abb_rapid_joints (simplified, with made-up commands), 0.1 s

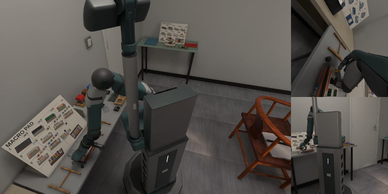R joints -90 44 124 -30 -35, 66 505 780, 34 17 -92, -46 89 0, 4, tips 17 32 107, 18 58 109, 6 44 70. Torso joints 617. Base. Camera -522 320 1691, 69 -31 -65, -41 -91 1
MoveAbsJ [-90.0,44.3,123.6,-30.3,-34.7], v10, fine, tool0;
g_MoveTo 3.5;
Set_thumb [16.5,32.1,107.0];
Set_index [18.3,57.5,109.2];
Set_middle [6.0,43.7,69.6];
Set_torso [616.8];
Set_base [0.0,0.0,0.0];

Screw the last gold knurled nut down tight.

MoveAbsJ [-89.0,44.0,121.7,-25.0,-20.9], v300, fine, tool0;
g_MoveTo 0.0;
Set_thumb [20.6,54.8,92.8];
Set_index [24.1,34.4,91.1];
Set_middle [6.0,43.7,66.6];
